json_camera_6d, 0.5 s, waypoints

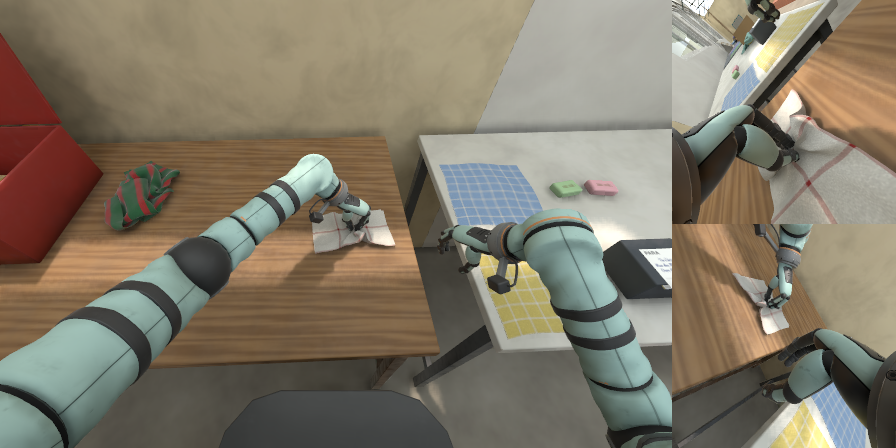R 237 70 549, 0 61 79, -48 -69 54, 39, tips 13 13 105, 17 65 106, 3 66 105. L 51 9 704, 0 61 79, -100 5 -4, 0, tips 12 -28 104, 17 -40 105, 7 -41 105. Base. Head 0 46. Camera 1375, 0 -61 -79
{"right": {"position": [0.237, 0.070, 0.549], "rotation": [-0.877, 0.378, -0.296, -0.480, -0.694, 0.537], "gripper": 0.039, "thumb": [0.013, 0.013, 0.105], "index": [0.017, 0.065, 0.106], "middle": [0.003, 0.066, 0.105]}, "left": {"position": [0.051, 0.009, 0.704], "rotation": [0.062, 0.787, -0.613, -0.998, 0.050, -0.037], "gripper": 0.000, "thumb": [0.012, -0.028, 0.104], "index": [0.017, -0.040, 0.105], "middle": [0.007, -0.041, 0.105]}, "base": [0.000, 0.000, 0.000], "head": [0.000, 0.799]}

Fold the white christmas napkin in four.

{"right": {"position": [0.237, 0.070, 0.550], "rotation": [-0.877, 0.377, -0.296, -0.480, -0.694, 0.537], "gripper": 0.040, "thumb": [0.013, 0.013, 0.105], "index": [0.017, 0.065, 0.106], "middle": [0.003, 0.066, 0.105]}, "left": {"position": [0.052, -0.005, 0.685], "rotation": [0.062, 0.786, -0.616, -0.998, 0.050, -0.036], "gripper": 0.000, "thumb": [0.016, -0.055, 0.093], "index": [0.016, -0.023, 0.096], "middle": [0.004, -0.033, 0.100]}, "base": [0.000, 0.000, 0.000], "head": [0.001, 0.799]}
